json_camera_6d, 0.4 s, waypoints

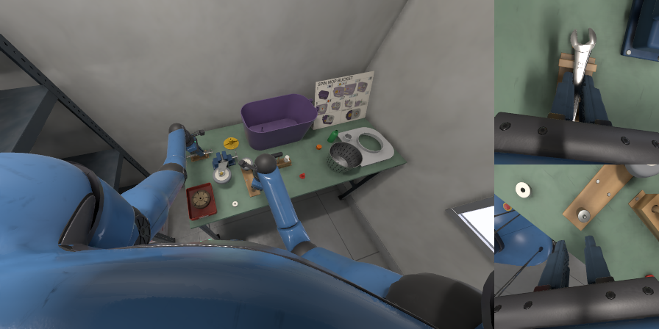R 49 93 763, -6 42 91, 33 -85 41, 24. L -278 -70 999, 29 43 86, 28 82 -50, 14. Base. Camera 853, 0 -52 -85
{"right": {"position": [0.049, 0.093, 0.763], "rotation": [-0.941, -0.325, 0.092, 0.333, -0.849, 0.411], "gripper": 0.024}, "left": {"position": [-0.278, -0.070, 0.999], "rotation": [0.917, -0.383, -0.117, 0.278, 0.819, -0.502], "gripper": 0.014}, "base": [0.000, 0.000, 0.000]}

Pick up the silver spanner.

{"right": {"position": [0.049, 0.093, 0.762], "rotation": [-0.941, -0.325, 0.092, 0.333, -0.849, 0.410], "gripper": 0.024}, "left": {"position": [-0.273, -0.053, 0.929], "rotation": [0.880, -0.471, -0.061, 0.387, 0.787, -0.480], "gripper": 0.000}, "base": [0.000, 0.000, 0.000]}
